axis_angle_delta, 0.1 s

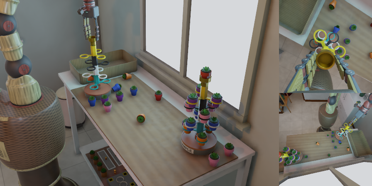R 499 -59 404, 0 0 -100, 15 -99 0, 50. Base. Camera -667 -1322 992, 68 53 -50, 61 -79 -2

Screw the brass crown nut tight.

position: -0.1 0.0 0.0; rotation: 0.00 0.00 -1.00 31.1; gripper: 4.3
base: 0.0 0.0 0.0
